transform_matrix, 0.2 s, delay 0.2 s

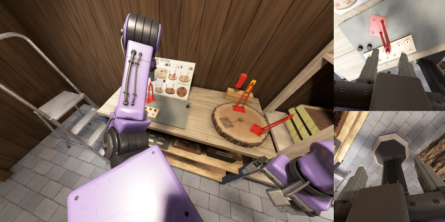R 356 -44 277, 0 0 -100, 0 -100 0, 94. L 347 684 249, -1 0 -100, 11 -99 0, 40. Base. Head 58 49. Camera 91 66 665, 35 56 -75, 85 -53 0
right matrix: 1.000 -0.002 0.001 0.356 -0.002 -1.000 0.001 -0.044 0.001 -0.001 -1.000 0.277; gripper: 0.094
left matrix: 0.994 0.106 -0.006 0.347 0.106 -0.994 0.000 0.684 -0.006 0.000 -1.000 0.249; gripper: 0.040
base: 0.000 0.000 0.000
head: 1.013 0.854

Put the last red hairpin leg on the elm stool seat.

right matrix: 1.000 -0.001 0.001 0.356 -0.001 -1.000 0.000 -0.044 0.001 0.000 -1.000 0.277
left matrix: 0.994 0.106 -0.001 0.343 0.106 -0.994 -0.002 0.687 -0.002 0.001 -1.000 0.230; gripper: 0.030
